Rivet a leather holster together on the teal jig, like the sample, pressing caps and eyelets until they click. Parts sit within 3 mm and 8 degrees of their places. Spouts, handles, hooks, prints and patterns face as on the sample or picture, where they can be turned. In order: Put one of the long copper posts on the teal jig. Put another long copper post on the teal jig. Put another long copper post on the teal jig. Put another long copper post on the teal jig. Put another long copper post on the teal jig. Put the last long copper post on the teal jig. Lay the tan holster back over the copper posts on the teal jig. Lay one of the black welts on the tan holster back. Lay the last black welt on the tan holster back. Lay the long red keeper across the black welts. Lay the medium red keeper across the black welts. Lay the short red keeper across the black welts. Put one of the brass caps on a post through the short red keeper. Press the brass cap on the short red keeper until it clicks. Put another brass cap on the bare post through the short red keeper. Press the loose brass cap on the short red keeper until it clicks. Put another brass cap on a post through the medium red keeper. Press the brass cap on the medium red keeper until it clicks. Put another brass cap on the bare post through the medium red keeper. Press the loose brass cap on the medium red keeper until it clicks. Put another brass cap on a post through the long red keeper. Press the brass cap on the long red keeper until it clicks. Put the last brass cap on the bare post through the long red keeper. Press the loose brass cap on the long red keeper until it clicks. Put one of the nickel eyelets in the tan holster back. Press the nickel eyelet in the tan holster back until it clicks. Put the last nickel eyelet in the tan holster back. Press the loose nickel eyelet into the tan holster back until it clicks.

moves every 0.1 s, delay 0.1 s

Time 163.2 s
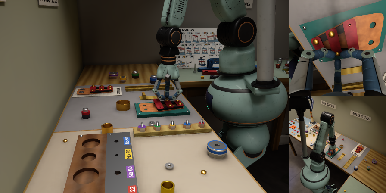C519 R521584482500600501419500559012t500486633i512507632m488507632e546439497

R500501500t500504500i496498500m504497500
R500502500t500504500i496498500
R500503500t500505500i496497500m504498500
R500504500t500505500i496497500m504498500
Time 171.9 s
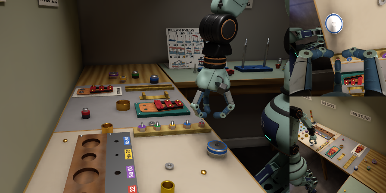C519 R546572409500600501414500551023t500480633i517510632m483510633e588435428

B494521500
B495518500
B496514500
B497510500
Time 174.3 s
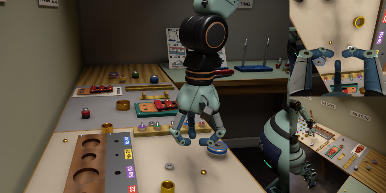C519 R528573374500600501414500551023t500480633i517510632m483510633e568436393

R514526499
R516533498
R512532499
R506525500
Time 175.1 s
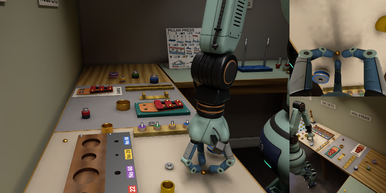C519 R535590374500600501414499551023t500480633i517510632m483510633e555444387

hold
R500503500t500502499i499499499m501499499
R500506500499500499500t500505498i495497497m505497497
R500508500t500502499i499499499m502499499
R500508500t500504498i495497497m505497497
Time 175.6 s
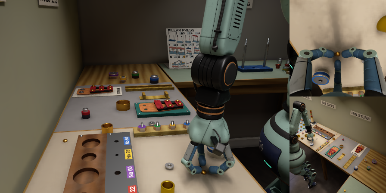C519 R535592374501600500414501551018t500483632i515509631m485509631e553446386

R500505500t500500501i499500502m500500502
Rt500501500i498499500m502499500
R500501500t500498501i502501502m498501502
Rt500502500i498498499m503498499
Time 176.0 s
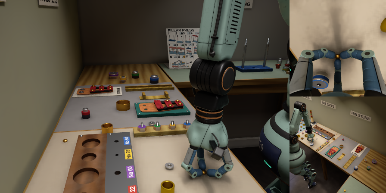C519 R535594374501600500414501551014t500484632i513508631m487508632e552447386

R500500500t500504501i497498501m503498501
hold
Rt500504501i497499501m503498501
Rt500501499i498499499m502499499
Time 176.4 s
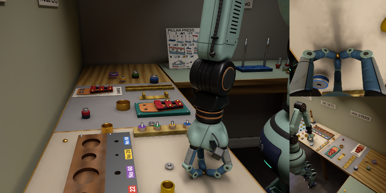C519 R535594374501600500414501551010t500487633i511507632m489506632e552447386

Rt500502498i496498497m504498497
hold
Ri497498497
hold
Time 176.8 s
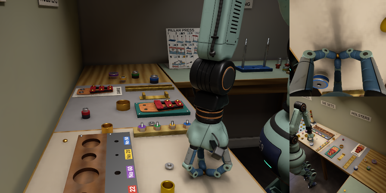C519 R535594374501600500414501551009t500487632i511506632m489506632e552447386

hold
R500497500
R500491501
R500482503
R498474508t500503498i496497497m504498497
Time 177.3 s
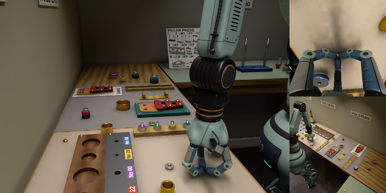C519 R535591374501600500414501551008t500487632i511506631m490506632e556444388

R495471521m504497497
R492472535501500500500t500504497i495497496m505497496
R490481545i494496496m506497496
R488492549t500505497
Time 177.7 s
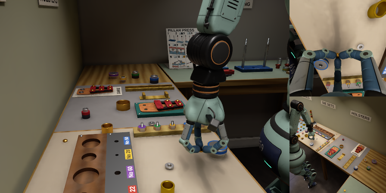C519 R532579385500600500414500551008t500487632i511506631m490506631e566436398

R487498550i493495495m507496495
R487499552t500506496i492495494m508495494
R489500552
R488501553t500507495i491494493m509495493
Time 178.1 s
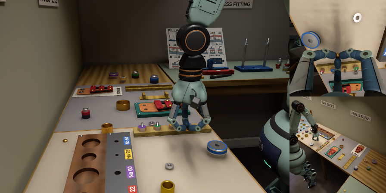C519 R526578407501600499414501551008t500487632i511506631m490506631e565437407

R488501552
R488500551
R488500552
R489501552
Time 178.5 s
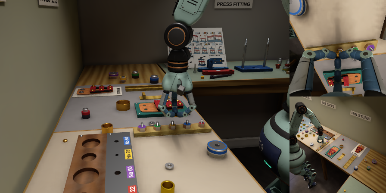C519 R521578430501600499414501551008t500487632i511506631m490506631e561440416

R488501553
R488501550
R489504548
R490507545
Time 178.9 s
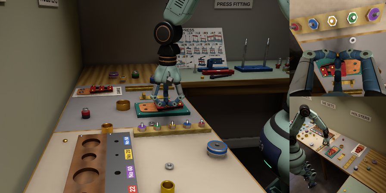C519 R515578452501600499414501551008t500487632i511506631m490506631e558445427

R492512533
R495515519
R498511508
R499505502
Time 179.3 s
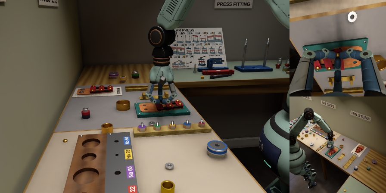C519 R512583465501600499414501551008t500487632i511506631m490506631e554451433

R500502500
hold
hold
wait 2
R500503500500500501500
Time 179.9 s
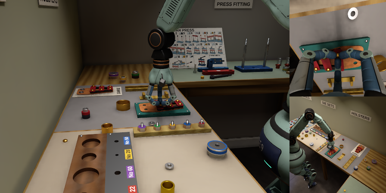C519 R512584465500600500414500551008t500487632i511506631m490506631e553451433

R499505500
R499505500
R500503500
R500502500
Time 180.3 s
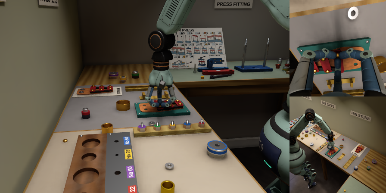C519 R512586465499600500414500551008t500487632i511506631m490506631e553452434

R500502499t500505496i493495495m506496495
Rt500502499i498498499m502498499
Rt500499500i501500500m499501500
Rt500497500i503502500m497502500
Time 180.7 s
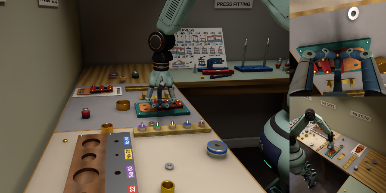C519 R512586465499600500414500551008t500487632i511506632m490506632e552453434

Rt500496500i504502500m496502500
Rt500496500i503502500
Rm497501501
Rt500499501i501501501m498501501
Rt500499501
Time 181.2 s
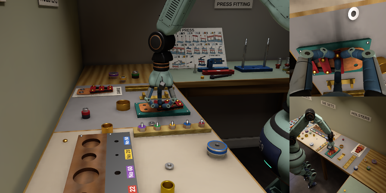C519 R512586465499600500414500551018t500482632i515509632m485508632e552453434

hold
hold
R500495501i501500500
R501490501t500505500i496498500m504498500
R501492501499500499500
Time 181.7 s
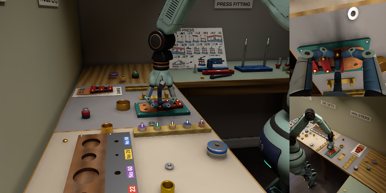C519 R512584465500600500414500551018t500483633i515508632m486508632e553451434

Rt500505500i496498500m504498500
R499500500500500500500t500505500i496498500m504497500
R499501500t500504500i496497500m504497500
R500502500t500505500i496497500m504497500
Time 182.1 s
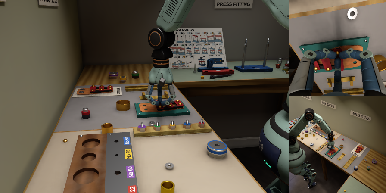C519 R512584465500600499414500551005t500490633i510506633m491505633e553451434

R500503500t500505500i496497500m504498500
R500504500t500505500i496498500m504498500
R500505500t500502498i498499498m503499498
R500507500t500503498i496498497m504497497
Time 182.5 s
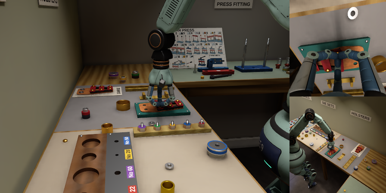C519 R512585465500600499414500551000t500493633i507504633m493504633e553452434

R501510500t500508494i488493491m512493491
R501512500t500514490i481489484m519489484
R500514499t500516488i479487480m522487480
R500515499m521488481
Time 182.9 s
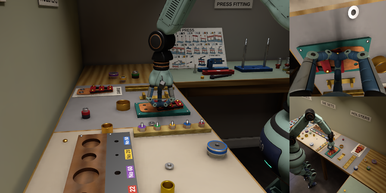C519 R512586465499600500414499551000t500495630i506504630m494504631e552453435

R500513499i480488482
R501506499t500508494i487492489m514491488
R501498499t500496500i500499498m500499498
R500494499t500486502i510505502m490505502
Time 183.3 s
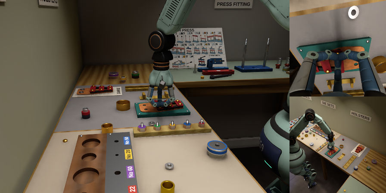C519 R512586465500600499414500551000t500494630i506504630m494504631e553452434

R500491499t500486502i512506502m489506502
R500494500
Rt500496501i505503501m495503501
hold
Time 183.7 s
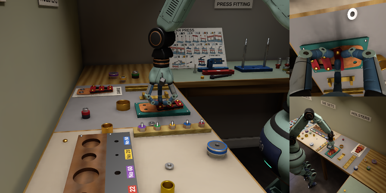C519 R512583465500600499414500551022t500480632i517509632m484509633e554451433

hold
R498494498
R493488495
R481488487500502500500
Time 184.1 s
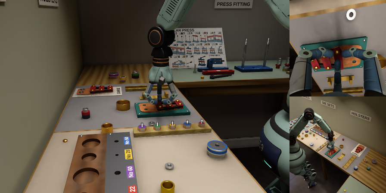C519 R511581464500600499414500551023t500480633i517510632m483510633e554450432

R469491479500503500500
R461495474500504500500
R457499471500505500500
R456500470500506500500
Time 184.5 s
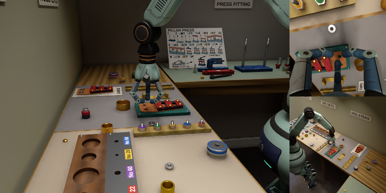C519 R495578453500600500417501556023t500480633i517510632m483510633e549453426

R455500469500506500500
R455501470500506501500
R456501470499506501500
R455500469499506501500
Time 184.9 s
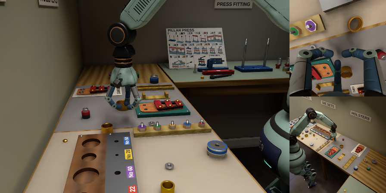C519 R476578439501600500423501564023t500480633i517510632m483510633e539460420

R455500469500506501500
R456501470500506500500
R456501470500506500500
R455502470500506501500
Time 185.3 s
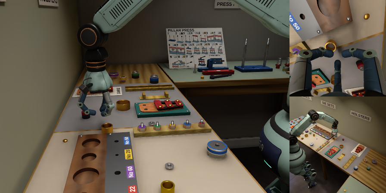C519 R456578426501600500429501571023t500480633i517510632m483510633e530472414

R456504470500506501500
R460512473500506501500
R466521478500505501500
R478525486
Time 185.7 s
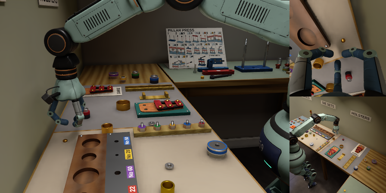C519 R439584413501600500436501577023t500480633i517510632m483510633e520492408

R489523494500501501500
R496514498
R499507500
hold
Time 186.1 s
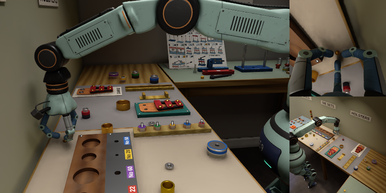C519 R436590412501600500436501577023t500480633i517510632m483510633e518500407

hold
hold
hold
R501503500t500502500i499500500m501500500
R501506499499500500500t500503499i497498498m504498498
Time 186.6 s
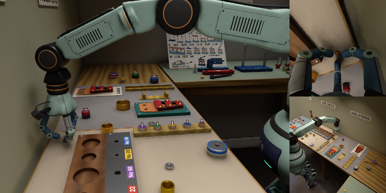C519 R436591412500600500436500577023t500480633i517510632m483510633e518500407

R500508499t500504500i497498500m503498500
R500508500t500503499i496498498m504498498
R500505500t500502501i499500501m501500501
R500502500t500502499i497498498m504498498
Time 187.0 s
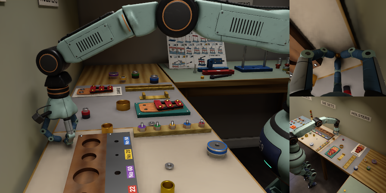C519 R436594411501600499436501577015t500484632i514508631m486508632e518502408

Rt500499500i501501501m499500501
Rt500502499i497498499m503498499
Rt500504498i494497497m506497497
Rt500508496i490494494m510494494
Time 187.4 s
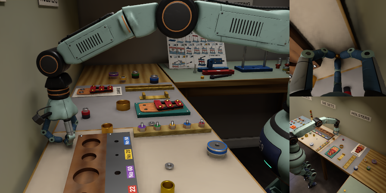C519 R436594411501600499436501577010t500486631i511507631m489506631e518502408

hold
hold
Rt500506496i491495494m509496494
hold
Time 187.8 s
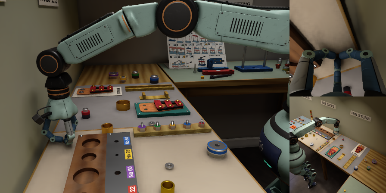C519 R436594411501600499436501577009t500487631i511506631m489505631e518502408

hold
R500497500
R501492501
R502482502
R506474505
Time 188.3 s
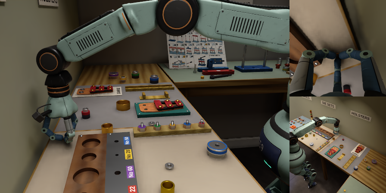C519 R437590412500600499436501577009t500487631i511506631m490505631e518498408

R515471514500501500500
R525472524500502500500
R532481530500502500500
R536491533500502500500
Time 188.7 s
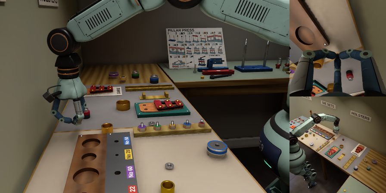C519 R446579421500600499438500579009t500487631i511506631m490505631e525480412

R537497535500503499500
R536499535500503499500
R536500535500502500500
R538500536500503500500
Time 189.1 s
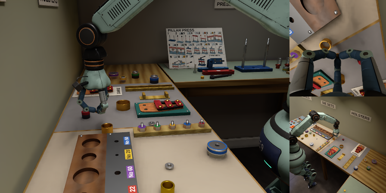C519 R462578437499600499441501581009t500487631i511506631m490505631e533468420

R537500535501503499500
R537500535501502499500
R536500534500502499500
R537500535500503500500
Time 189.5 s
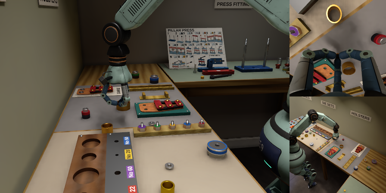C519 R478578453500600499444501583008t500487631i511506631m490505631e541461427

R537500535500503500500
R537500535500503499500
R536500535501502499500
R537501535501502499500
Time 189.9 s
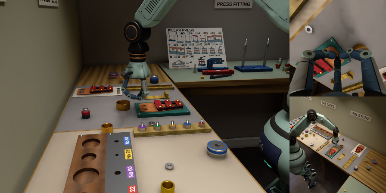C519 R495578469499600499448500585008t500487631i511506631m490505631e548456434

R536504533500502500500
R532507530500502500500
R523511522
R513514513
